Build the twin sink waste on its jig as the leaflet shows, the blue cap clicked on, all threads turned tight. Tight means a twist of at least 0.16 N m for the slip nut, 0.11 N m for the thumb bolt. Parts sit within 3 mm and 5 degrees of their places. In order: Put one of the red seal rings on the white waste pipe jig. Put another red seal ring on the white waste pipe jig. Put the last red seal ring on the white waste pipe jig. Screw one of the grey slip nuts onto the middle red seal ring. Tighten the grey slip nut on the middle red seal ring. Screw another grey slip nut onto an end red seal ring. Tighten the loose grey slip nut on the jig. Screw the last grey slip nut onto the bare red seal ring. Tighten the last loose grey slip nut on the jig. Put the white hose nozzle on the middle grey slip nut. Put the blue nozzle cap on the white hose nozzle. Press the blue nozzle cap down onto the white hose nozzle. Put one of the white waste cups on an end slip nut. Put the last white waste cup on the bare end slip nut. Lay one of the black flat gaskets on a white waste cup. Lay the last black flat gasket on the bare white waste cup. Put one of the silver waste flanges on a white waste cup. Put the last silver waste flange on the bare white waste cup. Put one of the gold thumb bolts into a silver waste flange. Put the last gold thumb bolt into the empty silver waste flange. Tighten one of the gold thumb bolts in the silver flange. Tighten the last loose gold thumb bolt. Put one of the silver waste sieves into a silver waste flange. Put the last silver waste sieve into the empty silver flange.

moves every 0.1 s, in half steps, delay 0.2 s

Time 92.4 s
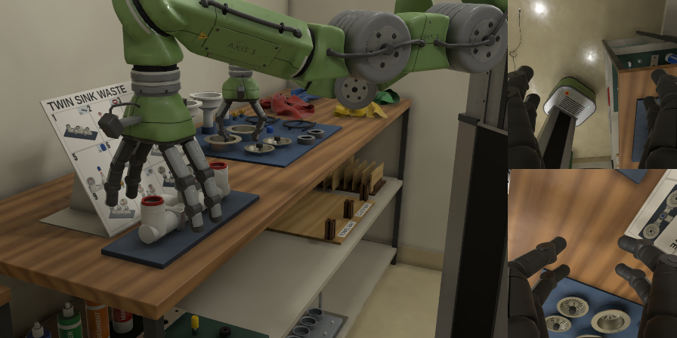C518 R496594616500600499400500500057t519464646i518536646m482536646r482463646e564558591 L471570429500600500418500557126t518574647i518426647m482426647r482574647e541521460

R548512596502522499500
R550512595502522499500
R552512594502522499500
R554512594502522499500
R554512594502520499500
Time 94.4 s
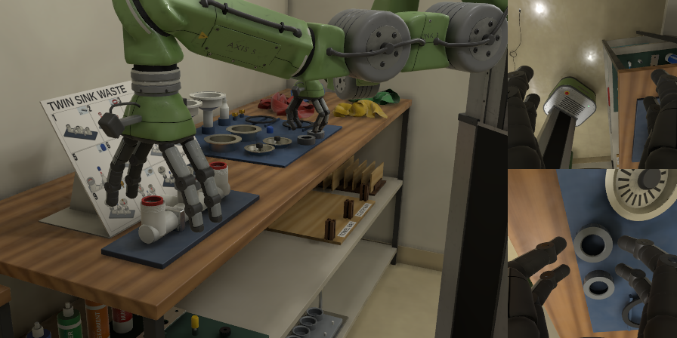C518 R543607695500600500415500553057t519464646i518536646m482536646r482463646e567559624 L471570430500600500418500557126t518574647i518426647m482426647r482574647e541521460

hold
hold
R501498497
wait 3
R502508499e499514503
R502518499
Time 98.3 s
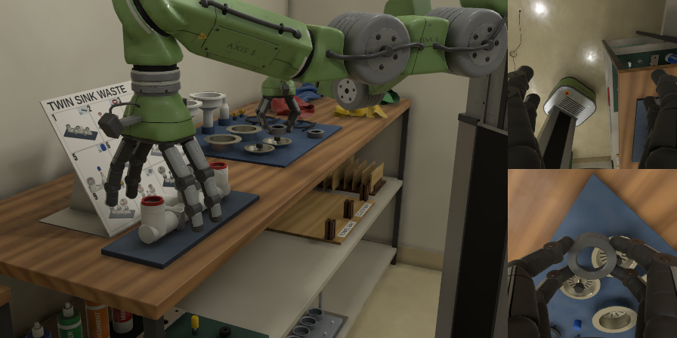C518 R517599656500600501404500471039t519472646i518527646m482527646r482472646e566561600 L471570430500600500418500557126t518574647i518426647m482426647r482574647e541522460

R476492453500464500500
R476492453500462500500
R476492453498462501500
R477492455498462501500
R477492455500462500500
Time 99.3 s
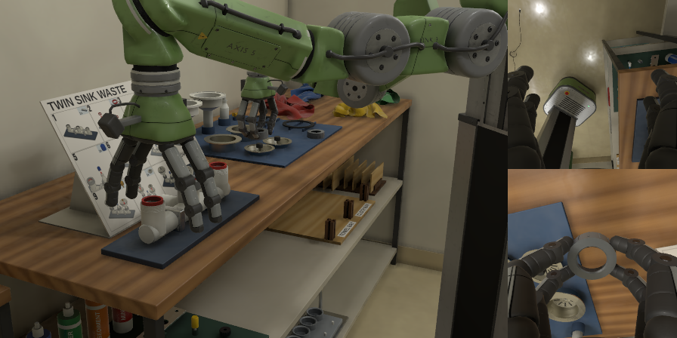C518 R503595631500600500447500415039t519472646i518527646m482527646r482472646e566557593 L471570429500600500418500557126t518574647i518426647m482426647r482574647e541522460

R482494459498462501500
R482494459498464501500
R482492459500464500500
R483492461501462502500
R485494461499462503500
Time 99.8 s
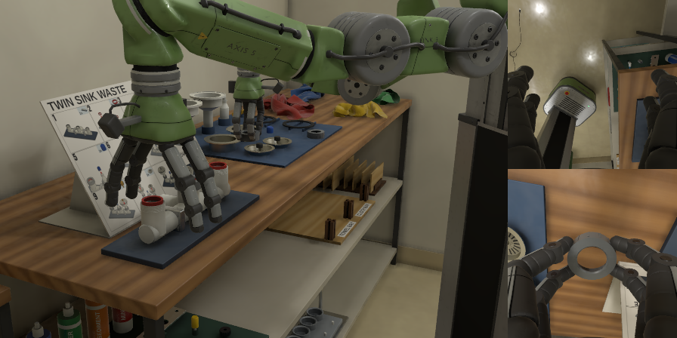C518 R497594620500600500480500402039t519472646i518527646m482527646r482472646e565555591 L471570429500600500418500557126t518574647i518426647m482426647r482574647e541522460

R485494461498464501500
R486492463500462500500
R486492463500462500500
R488494462498464501500
R488494464498464501500
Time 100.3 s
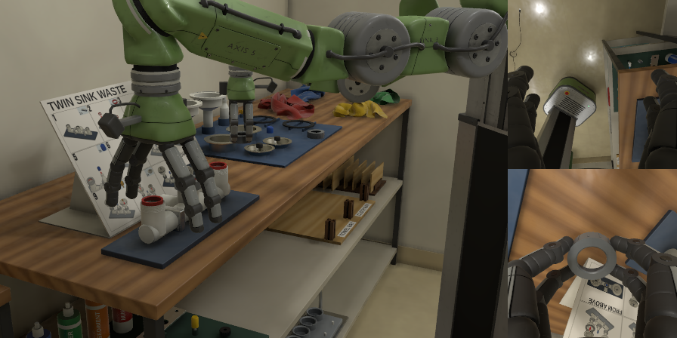C518 R492592609500600501516501401039t519472646i518527646m482527646r482472646e563553589 L471570429500600500418500557126t518574647i518426647m482426647r482574647e541522460

R489494466500462500500
R489494466500462500500
R491494465498462501500
R491494465498462501500
R491494465501464502500
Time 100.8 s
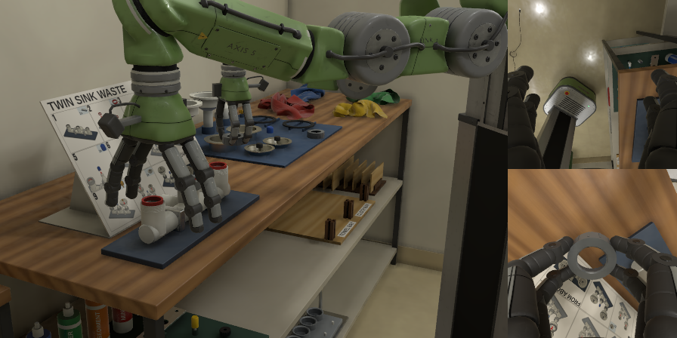C518 R489591600500600500546500411039t519472646i518527646m482527646r482472646e562551588 L471570429500600500418500557126t518574647i518426647m482426647r482574647e541522460

R491494465501464502500
R491494467500462500500
R491494467500462500500
R492494469498464501500
R494496468498464501500
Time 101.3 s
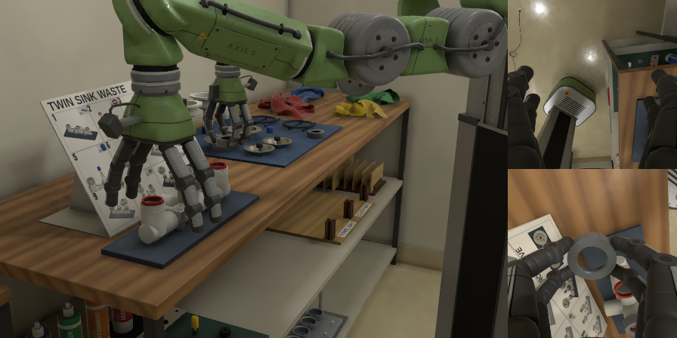C518 R486590590500600500576500435039t519472646i518527646m482527646r482472646e560548585 L471570429500600500418500557126t518574647i518426647m482426647r482574647e541522460

R494496468500462500500
R494496470500462500500
R494494470501462502500
R496496470499462503500
R496496470498464501500
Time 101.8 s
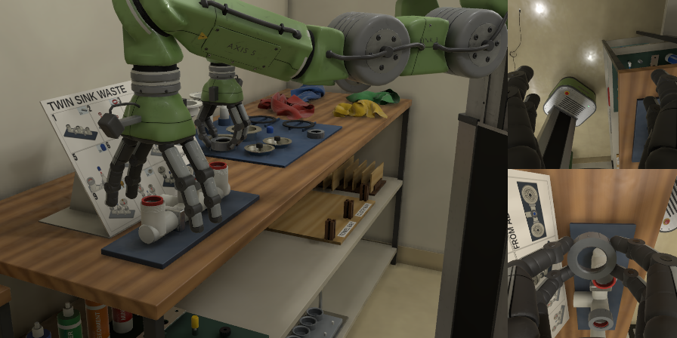C518 R483589581500600500594500466039t519472646i518527646m482527646r482472646e558546583 L471570429500600500418500557126t518574647i518426647m482426647r482574647e541522460

R496498470500464500500
R497498465500464500500
R498500463500466500500
R500500462500478500500e494486489 Le497500499
R501500464
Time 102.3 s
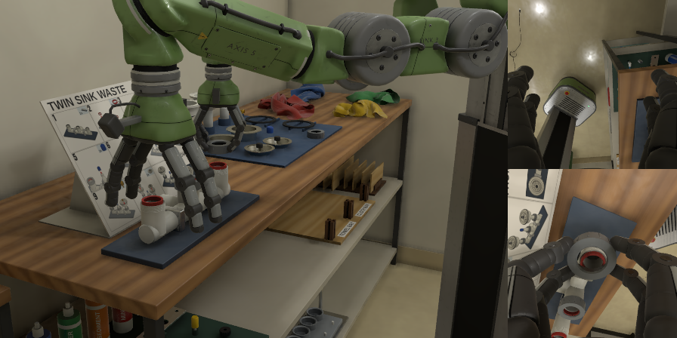C518 R481589572500600500600500500039t519472646i518527646m482527646r482472646e556545581 L471570429500600500418500557126t518574647i518426647m482426647r482574647e541522460

R501498479
R502498493498500501500
hold
hold
hold
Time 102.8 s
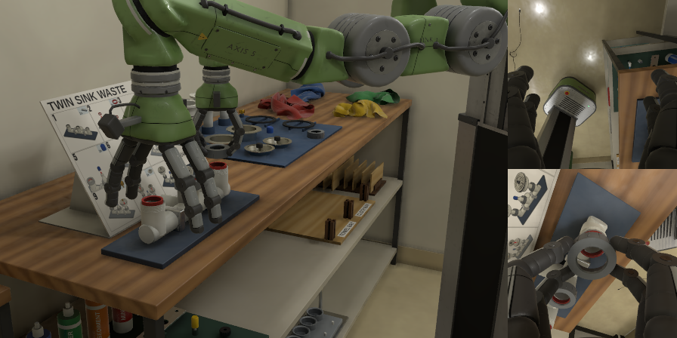C518 R481589566500600500600500507039t519472646i518527646m482527646r482472646e555543580 L471570429500600500418500557126t518574647i518426647m482426647r482574647e541522460

hold
hold
R503500503
hold
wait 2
R502508499t499510497i501486496m501486496r501515496
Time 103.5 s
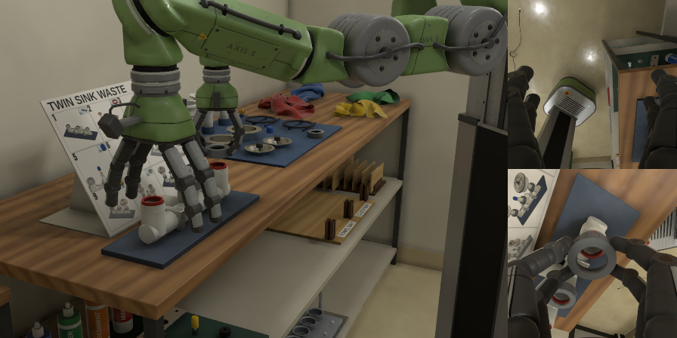C518 R481589566500600500600500507039t519472646i518527646m482527646r482472646e556543580 L471570429500600500418500557126t518574647i518426647m482426647r482574647e541522460

R502518499
R502528499
R503532501
R503526501
R503516501
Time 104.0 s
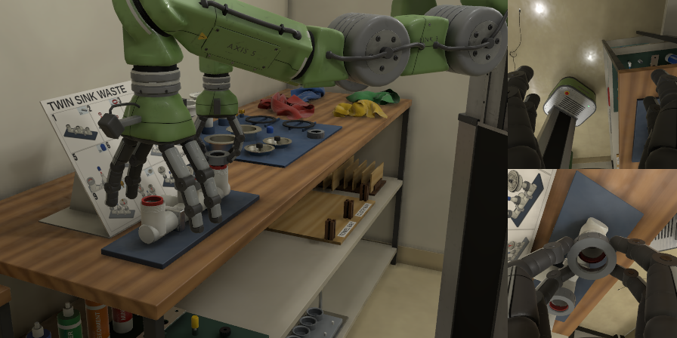C518 R481595566500600500600500507039t519472646i518527646m482527646r482472646e556547580 L471570429500600500418500557126t518574647i518426647m482426647r482574647e541522460

R503508501
R503502501
hold
hold
R503502501500522500500
R503502501500546500500
